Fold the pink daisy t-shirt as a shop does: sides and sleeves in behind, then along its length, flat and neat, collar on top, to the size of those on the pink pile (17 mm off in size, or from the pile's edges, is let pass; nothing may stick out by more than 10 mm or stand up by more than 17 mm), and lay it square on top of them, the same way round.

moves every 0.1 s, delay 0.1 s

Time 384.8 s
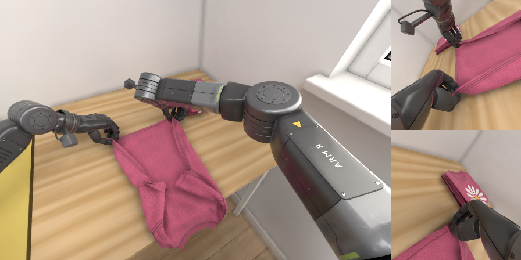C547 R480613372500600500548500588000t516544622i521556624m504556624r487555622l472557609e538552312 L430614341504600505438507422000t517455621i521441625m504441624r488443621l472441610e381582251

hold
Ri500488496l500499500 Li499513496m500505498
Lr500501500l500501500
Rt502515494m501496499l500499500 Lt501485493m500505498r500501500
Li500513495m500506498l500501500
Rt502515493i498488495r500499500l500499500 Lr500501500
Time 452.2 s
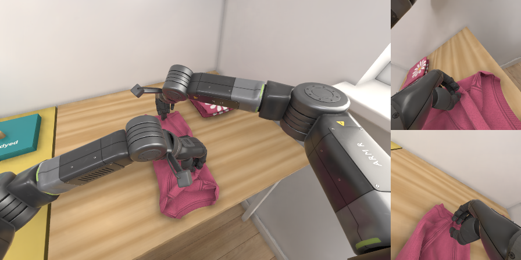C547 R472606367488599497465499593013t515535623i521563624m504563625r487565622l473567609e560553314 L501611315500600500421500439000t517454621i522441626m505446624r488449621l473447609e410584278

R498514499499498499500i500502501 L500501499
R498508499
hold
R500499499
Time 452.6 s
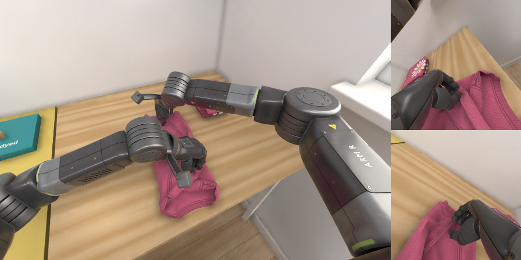C547 R471611367490599496463500593020t515529624i521565625m504565626r487565622l473567609e558556314 L501611315500600500421500439000t517454621i522441626m505446624r488449621l473447609e410585277

hold
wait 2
L500500500
L500501500
L500503499
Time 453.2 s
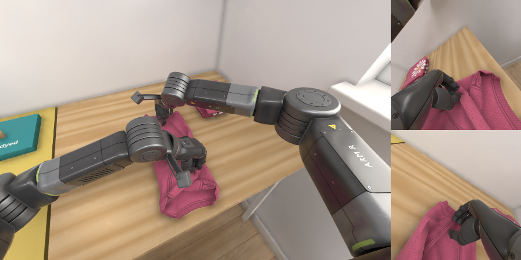C547 R471611367490599496463500593020t515529624i521565625m504565626r487565622l473567609e558556314 L501611315500600500421500439000t517454621i522441626m505446624r488449621l473447609e410585277

L501503499
L501503499
L500502499
L500502499
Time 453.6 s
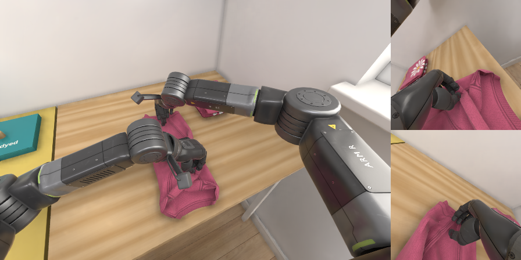C547 R471611367490599496463500593020t515529624i521565625m504565626r487565622l473567609e558556314 L501613315500600500421500439000t517454621i522441626m505446624r488449621l473447609e410586277

L500503499
L500503499
L500504499
hold
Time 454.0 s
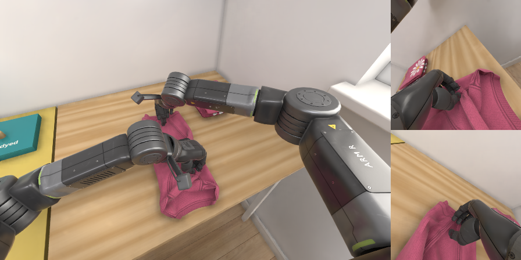C547 R471611367490599496463500593020t515529624i521565625m504565626r487565622l473567609e558556314 L501614315500600500421500439000t517454621i522441626m505446624r488449621l473447609e410586277

hold
L500499499
hold
hold
hold
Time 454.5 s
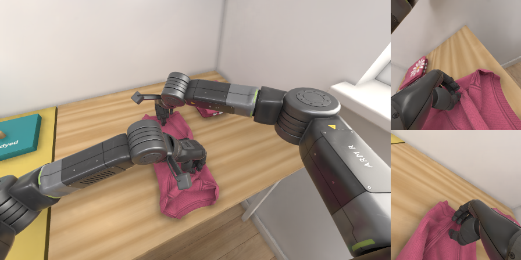C547 R471611367490599496463500593020t515529624i521565625m504565626r487565622l473567609e558556314 L501613315500600500421500439000t517454621i522442626m505446624r488449621l473447609e410586277

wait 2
R500500500
R500502500501500499500 L500501499
R499503499501500498500
R499503499501500498500
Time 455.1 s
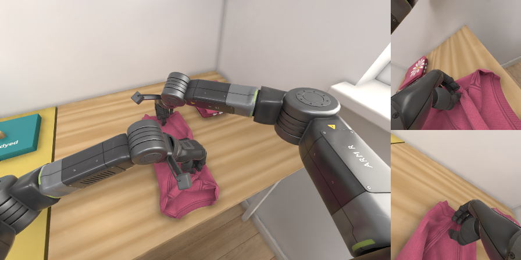C547 R471612367490599496463500593020t515529624i521565625m504565626r487565622l473567609e558556314 L501613315500600500421500439000t517454621i522442626m505446624r488449621l473447609e410586277

L500501499
hold
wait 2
R500500499
R500501499
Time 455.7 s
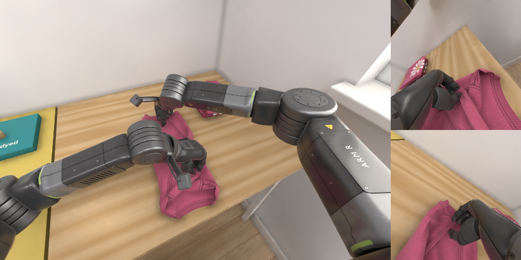C547 R471613367492600497463500593020t515529624i521565625m504565626r487565622l473567609e557556314 L501613315500600500421500439000t517454621i522442626m505446624r488449621l473447609e410586277

R500501499
R500501499
R500501499
R500502499
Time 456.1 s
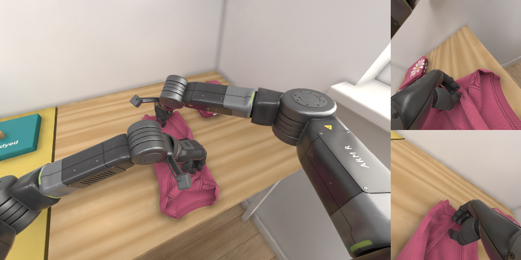C547 R471613367492600497463500593020t515529624i521565625m504565626r487565622l473567609e557557314 L501613315500600500421500439000t517454621i522442626m505446624r488449621l473447609e410586277

hold
R501501499
R501502499
hold
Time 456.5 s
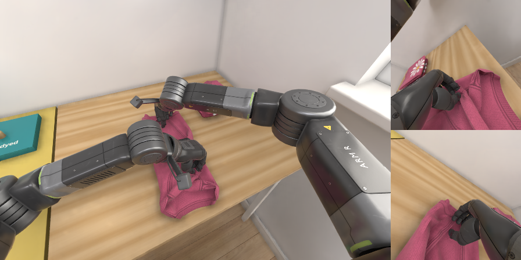C547 R471614367492600497463500593020t515529624i521565625m504564625r487565622l473567609e557557314 L501613315500600500421500439000t517454621i522442626m505446624r488449621l473447609e410586277

R500503499
hold
hold
R500499499m501501500 L500499500
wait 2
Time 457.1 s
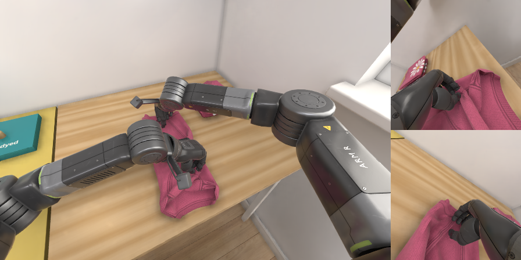C547 R470614367492600497463499593020t515529624i521564625m504564625r487565622l473567609e556557314 L501613315500600500421500439000t517454621i522442626m505446624r488449621l473447609e410586277

Rm500501500
hold
hold
Ri499501500 L500500499
Rm499501501 L500501499
L500502499
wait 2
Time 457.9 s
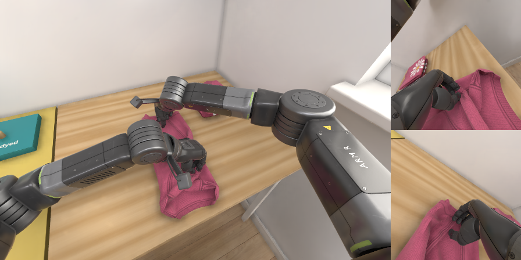C547 R470614367492600497463500593021t515529624i520565625m504565625r487565622l473567609e556557314 L501614315500600500421500439000t517454621i522442626m505446624r488449621l473447609e410586277

Ri501501500
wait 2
R501500499i500500501 L500502499
hold
R500501500m501500500
R499501503
R498502505 L500503499
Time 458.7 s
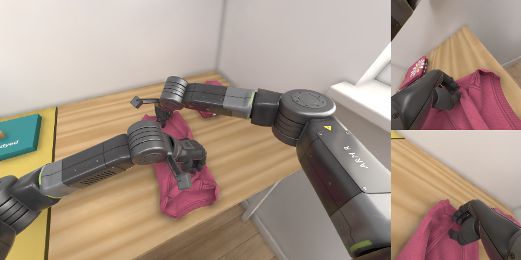C547 R471614367492600497463500593021t515529624i521565626m504565625r487565622l473567609e557557314 L501614315500600500421500439000t517454621i522442626m505446624r488449621l473447609e410586277

R498501505
R497501505
R498502506i500503500
R498502506m499501501r500501500
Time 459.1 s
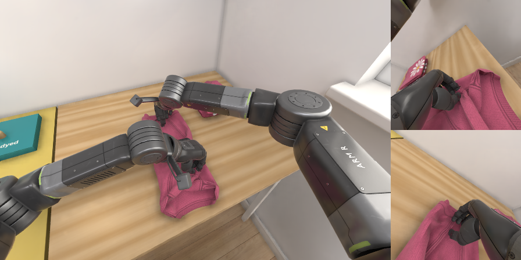C547 R470614369492600497463500593020t515529624i521563626m505564625r487565622l473567609e555557314 L501614315500600500421500439000t517454621i522442626m505446624r488449621l473447609e410586277

R498501506
R497501505i501504501
R498502506m500502501
R498502505
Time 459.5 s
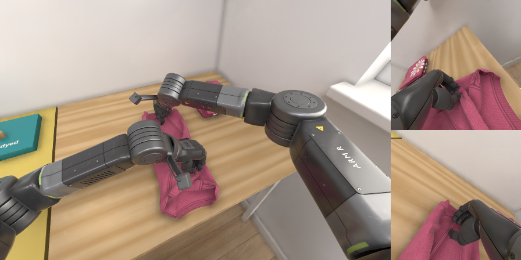C547 R469614372492600497463500593020t515529624i521564625m504564625r488565621l473567609e552558314 L501614315500600500421500439000t517454621i522442626m505446624r488449621l473447609e410586277

R498501506m500503501
R498501505i500504501
Rr500502500
Rm500503501
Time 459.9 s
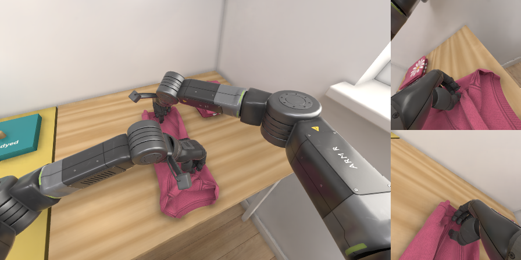C547 R468614374492600497463500593020t515529624i522564625m504564625r488565621l473567609e550558314 L501614315500600500421500439000t517454621i522442626m505446624r488449621l473447609e410586277

hold
Ri499504501r500501501
Rm500503501
Rr500500501
L500499500500500500500
L500497499500499500500
L499494499500498500500
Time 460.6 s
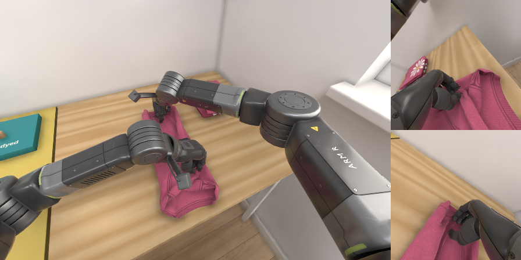C547 R467614374492600497463500593021t515529624i520565626m504565625r488566622l473567609e550558314 L501614315501600500421500439000t517454621i522442626m505446624r488449621l473447609e410586277

Ri501503500 L498490498501497500500
L496485498501496499500
L495483498501496499500
Rr500500499 L494483498501495499500
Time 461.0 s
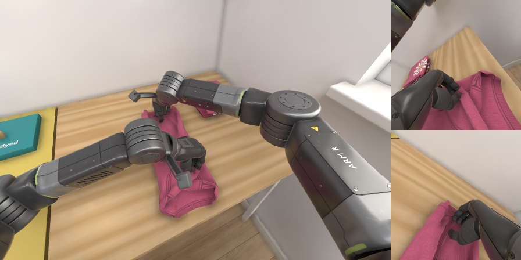C547 R467614374492600497463500593021t515529624i521565625m504565625r488566622l473567609e550558314 L500610315501600501423501436000t517454621i522442626m505446624r488449621l473447609e409585277

L494483498501495499500
L492482498501494499500
Ri500501501r500500501 L490483498501494500500
L489484498501493500500
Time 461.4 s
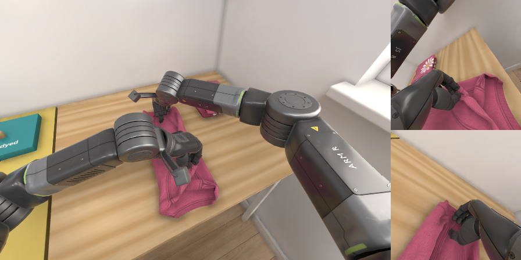C547 R467614374492600497463500593022t515529624i521566625m504565625r488565621l473567609e550558314 L498604314502600502428503431000t517454621i522442626m505446624r488449621l473447609e407583277

L487485498501493499500
L485486498501492499500
L483487498501492499500
L483488498501492499500
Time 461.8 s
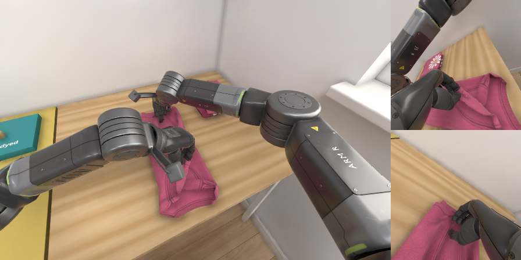C547 R467614374492600497463499593021t515529624i521565626m504565625r488565622l473567609e550558314 L493598314503600504435505424000t517454621i522442626m505446624r488449621l473447609e404581276

Ri500501500 L483490498501492499500
L484491498501493499500
L484492498501493500500
Rm500502502 L485493498501494500500
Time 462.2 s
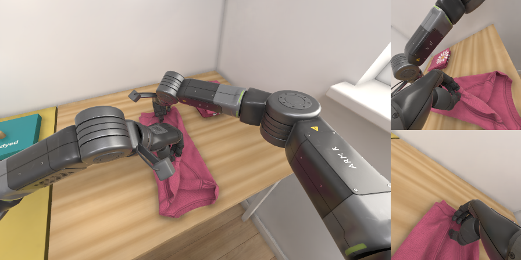C547 R467614374492600497463499593021t515529624i521565625m504565625r488565622l473567609e550558314 L486594313504600506443507418000t517454621i522442626m505446624r488449621l473447609e400579274

L486494497501494499500
L487495497501495499500
Rr500500499 L488496497501496500500
L491497498501496500500
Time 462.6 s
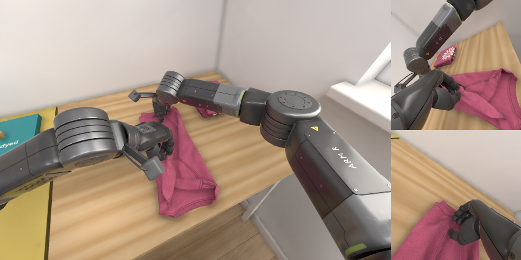C547 R467614374492600497463499593021t515529624i521565625m504564626r488565622l473567609e550558314 L480592313505600508450509414000t517454621i522442626m505446624r488449621l473447609e396579271

Rm499503501 L494498499
Ri500500501
Rr500500501 L500499499
hold
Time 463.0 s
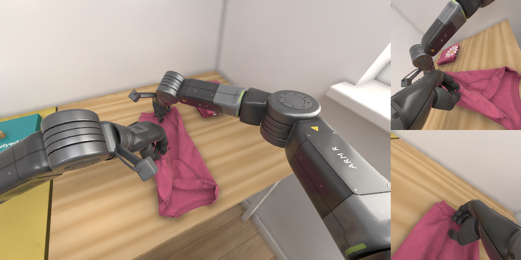C547 R467614374492600497463499593021t515529624i521565626m504564626r488565621l473567609e550558314 L477591312505600509453510412000t517454621i522442626m505446624r488449621l473447609e394579269

Ri500501500
hold
Rm500503500
R501502499 L498497498501501499500
Ri500501500 L495495496502501499500
Rm501502501r500501500 L492494493503502499500
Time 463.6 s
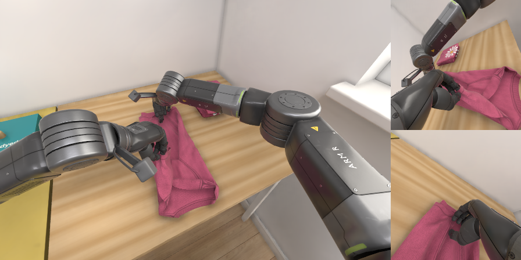C547 R467614374491600497463499593021t515529624i521565626m504565625r488565622l473567609e550558314 L477591312505599509453511413000t517454621i522442626m505446624r488449621l473447609e394579269

L490494492503502498500
Ri500501500 L489494492504503498500
L487495492504503498500
L487497492504504498500
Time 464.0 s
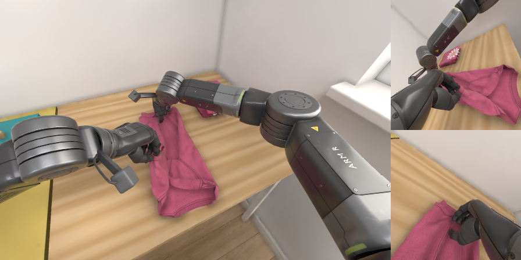C547 R468614374492600497463499593021t515529624i521565625m504566625r488565622l473567609e550558314 L473589309508599514450516415000t517454621i522442626m505446624r488449621l473447609e389578264

L487498492504504497500e480498475
L488499492504504497500
Rr499500500 L489499493504504497500
Ri500500499m499501501 L491499494504504498500
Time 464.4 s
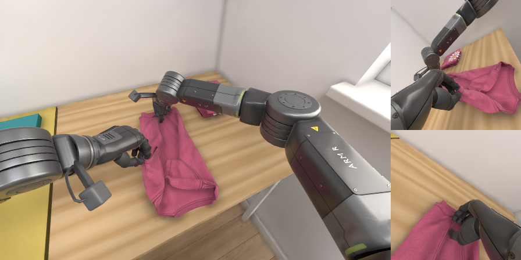C547 R468614374492600497463499593021t515529624i521565625m504565625r488565622l473567609e550558314 L468588307512597519447522418000t517454621i522442626m505446624r488449621l473447609e382578255

L492499495503503498500
Ri499500500 L496499496
Ri500500501m500501501r500501500
L501499499
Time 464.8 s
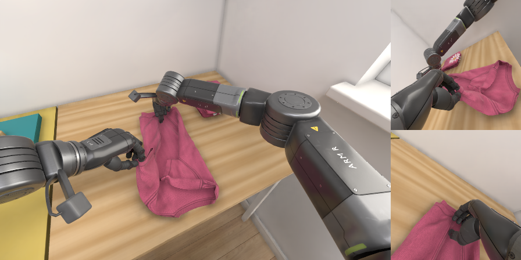C547 R468614374492600497463499593021t515529624i520565625m504565625r487565621l473567609e550558314 L466588305515596521444526421000t517454621i522442626m505446624r488449621l473447609e377578248

Rr501501500
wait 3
L503500501500499501500
L506502502499498501500
L509503503498498501500
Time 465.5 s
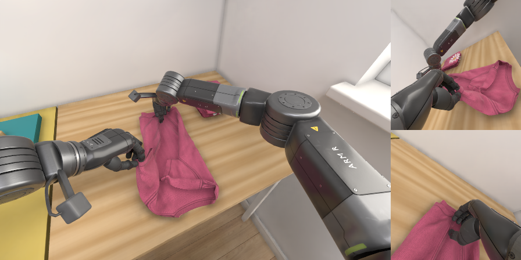C547 R468614374492600497463499593021t515529624i521565625m504565625r488566621l473567609e550558314 L466589305515597521445526421000t517454621i522442626m505446624r488449621l473447609e377578248

L510504504498498501500
L510504504498497502500
Rr500500501 L511505504498497502500
L512506505497497502500
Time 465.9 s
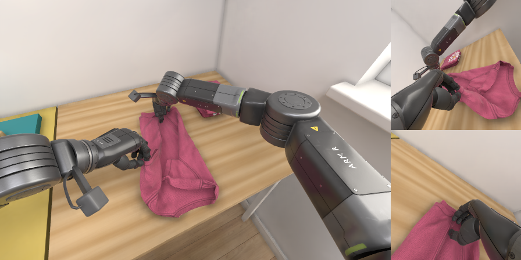C547 R468614374492600497463499593021t515529624i521565625m504565625r488566621l473567609e550558314 L469590307513597519447523418000t517454621i522442626m505446624r488449621l473447609e381579253

L513506506497497502500
Rr499500500 L514506506497497502500
L514506505497497502500
L515507505496497503500
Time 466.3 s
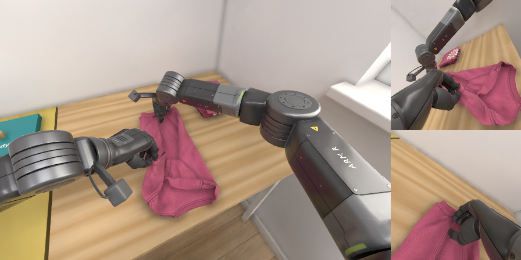C547 R467614374492600497463499593021t515529624i521565625m504565625r488565622l473567609e550558314 L473593309509598516450518416000t517454621i522442626m505446624r488449621l473447609e387581260

Rm501500500 L516507505496497503500
L517507505496497502500
L517507505496498502500
L518506504496499502500
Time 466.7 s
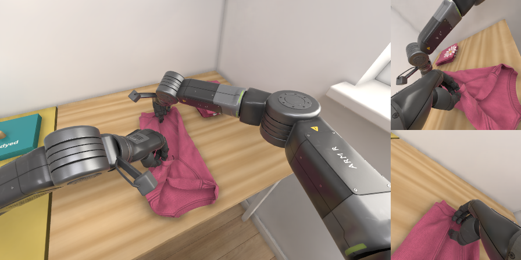C547 R467614374492600497463499593021t515529624i521565625m505565625r487565622l473567609e550558314 L479596311506599511453512413000t517454621i522442626m505446624r488449621l473447609e394582267

Rr501501500 L519506504497500502500
Rm499501500 L520505503497500502500
L520506503497500502500
Rm499501501 L519505503
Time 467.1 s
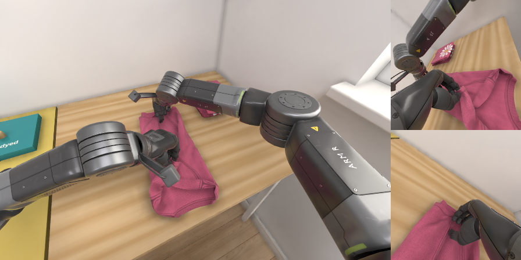C547 R467614374492600497463499593021t515529624i521565625m505565625r488565622l473567609e550558314 L485599313503600506453506412000t517454621i522442626m505446624r488449621l473447609e401583273

L517507502498500501500
L515507502498501501500
L515508502498501501500
Rr499500500 L514509501499501501500
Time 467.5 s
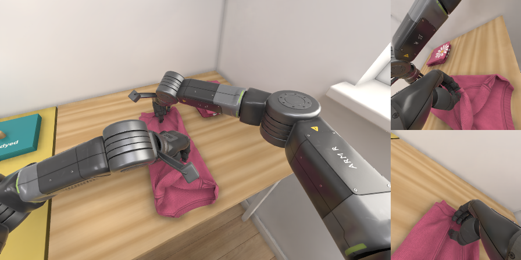C547 R467614374491600497463499593021t515529624i521565625m504565625r488565622l473567609e550558314 L492602314501600502453503412000t517454621i522442626m505446624r488449621l473447609e408584277

L513509501499501501500
Ri501501500 L511508501
L510508501499502500500
L509507500
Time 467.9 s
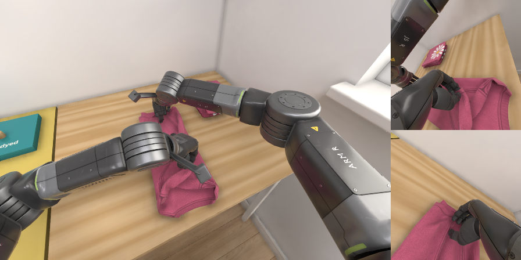C547 R467614374491600497463499593021t515529624i521565625m504565625r487565622l473567609e550558314 L497605314500600501452501413000t517454621i522442626m505446624r488449621l473447609e413585279

Rm500501500 L507506500
Ri500500501 L504503500500501500500
L502501500
Rr501500500
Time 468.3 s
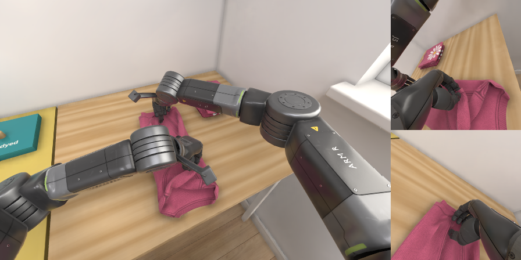C547 R467614374491600497463499593021t515529624i522565625m504565625r487565622l473567609e550558314 L500608315500600500450500413000t517454621i522442626m505446624r488449621l473447609e414587279

Ri499501500
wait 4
Rm501500501
Rr499500500
hold
hold
Rm500501500
hold
Ri500501500m499501500
L500500499
L501502498
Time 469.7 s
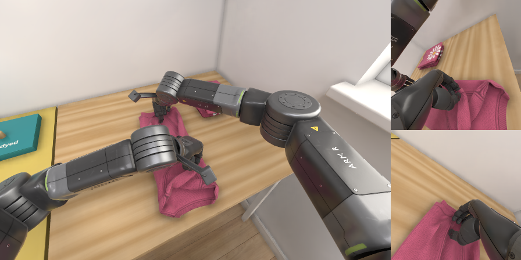C547 R467614374491600497463499593021t515529624i521565625m504565625r487565621l473567609e550558314 L500608315500600500450500414000t517454621i522442626m505446624r488449621l473447609e415587279

Rr501501500 L501503498
L502503498500499500500
L501502498t501489495i498512495m500501499r500497500l499497501
Lt499504500i499501498m500494501r500489501l498490501
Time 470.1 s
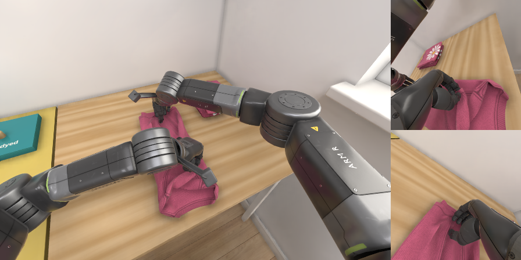C547 R467614374491600497463499593021t515529624i521565625m504565625r488566621l473567609e550558314 L500609314500600500450500413000t517454621i522442626m505446624r488449621l473447609e415588279

Rr500500501 Lt498518502i499491499m499486501r500483501l500488501
Lt499523504i500489500m500486502r500488500l501485500
Rm500501501 Lt499519503i500489501m500490501r500491499
Ri501500500 Lt500508501i500495500m500496500l500493499
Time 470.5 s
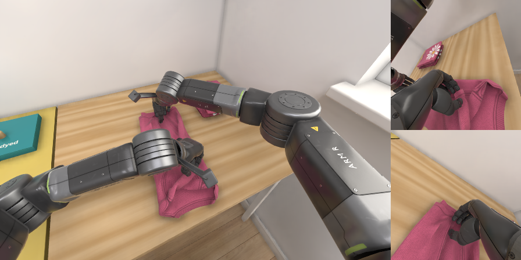C547 R467614374491600497463499593021t515529624i521565625m504565625r488565622l473567609e550558314 L500610314500600500450500413025t515472624i521433625m504432625r487434622l472432610e415588278

Rr499500500 Li500499500m500499500r500497500
hold
hold
hold
Ri499500500
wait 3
L500493499501500500500t500502500i500498500m500498500r500498500l500498500e498494502
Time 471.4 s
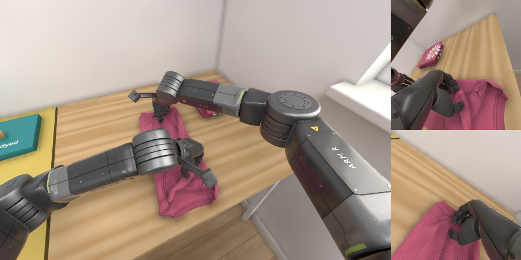C547 R467614374491600497463499593021t515529624i521565625m504565625r487565622l473567609e550558314 L500610314500600500450500413031t515476624i521430625m504430625r487430622l472427609e415588278

L499487499501501499500r500497500
Rr501501499 L498483499502501499500t500504500i500496500m500496500r500496500l500497500
L497482499502501499500t500502500i500498500m500498500r500498500
L496481499503500499500t500504500i500496500m500496500r500496500l500496500
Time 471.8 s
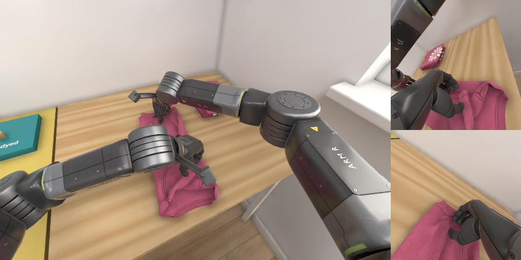C547 R467614374491600497463499593021t515529624i521565625m504565625r488565621l473567609e550558314 L500605314501600502450502414037t515479624i521427625m504427626r487426622l472425609e414586279

L493481500503500499500t500502500i500498500m500498500r500498500l500498500
Rr500500501 L488481500503499498500t500504500i500496500m500496500r500496500l500496500
L483480500503499498500m500498500
L479480501503499498500
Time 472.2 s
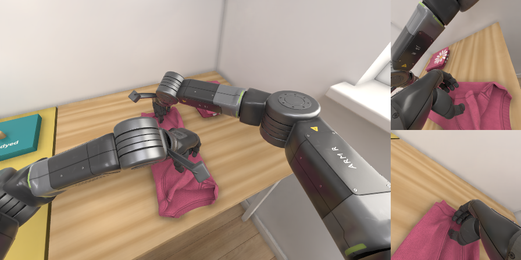C547 R467614374491600497463499593021t515529624i521565625m504565625r488566621l473567609e550558314 L497599314503600505450506414043t515482624i521424625m504424626r487424622l472422609e411583279

Rr499500500 L475481502504500498500
Ri501500501 L473484503504499498500
L472487504504499498500
Rm501501500 L473491505503499498500
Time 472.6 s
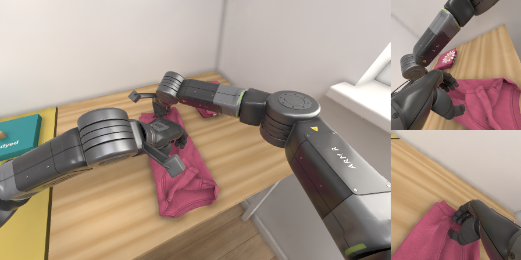C547 R467614374491600497463499593021t515529624i521564626m504565625r487565621l473567609e550558314 L487592316506599511451512414046t515484624i521422625m504423626r487422622l472420609e403581276

Ri500501500 L474494506503500498500
Rm500501500 L475495508503500498500
L475496509504499498500
L475496510504499498500
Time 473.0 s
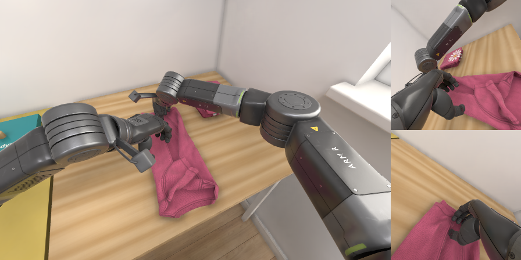C547 R467614374491600497463499593021t515529624i521564626m504565625r487565621l473567609e550558314 L477589319509598515452517414046t515484624i521422625m504423626r487422622l472420609e394580269

L475497511503499499500
L476497512503500499500
Rr501500501 L476497512503500499500
L478498511503500498500
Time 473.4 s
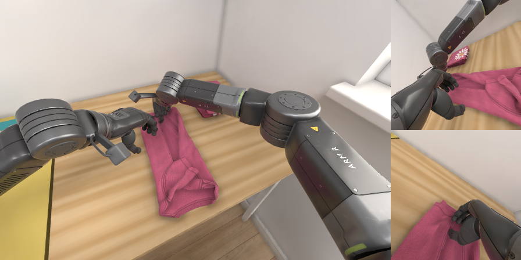C547 R467614374491600497463499593021t515529624i521564626m504565625r487565621l473567609e550558314 L468588323510598519453522414046t515484624i521422625m504423626r487422622l472420609e388580262

L479498512e488496487
L481499512502499499500e490496489
Ri499501500r500501500 L483499511502499499500
L485499510502500499500
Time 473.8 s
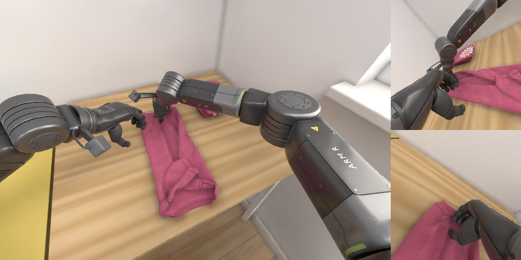C547 R468614374492600497463499593021t515529624i521564626m504565625r488565622l473567609e550558314 L459588328512597522454526415046t515484624i521422625m504423626r487422622l472420609e383579256

L487499509502500499500
Ri500501500r499501500 L493499505
hold
hold
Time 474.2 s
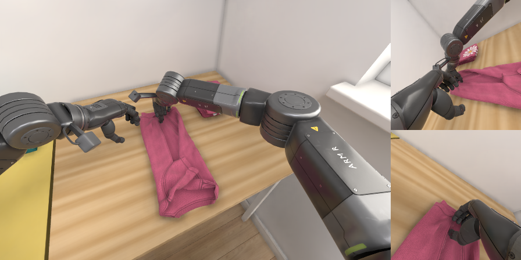C547 R468614374492600497463499593021t515529624i521565625m504565625r487565622l473567609e550558314 L455588331513596524454528415046t515484624i521422625m504423626r487422622l472420609e381579253

hold
Rm499501501
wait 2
Rm500501501
Ri501501500
hold
Rr501500499
R501498499
R503495500500500501500
R505491501499500502500m500501500
R508487502500500503500i500500501r499500501
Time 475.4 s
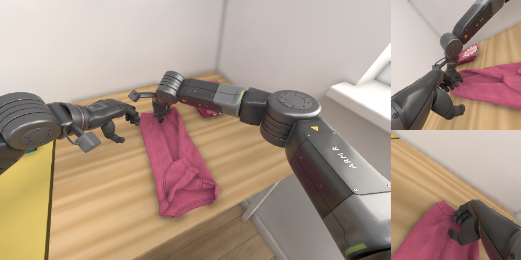C547 R468614374492600497463500593021t515529624i521565625m504565626r488565621l473567609e550557314 L455588331513596524455528415046t515484624i521422625m504423626r487422622l472420609e381579253

R509483503500500503500
R513483504501500503500i499499500m500499500
R517483506501501503500t500498500i499502500m500502500r500502500l500503500
R521484508502501503500
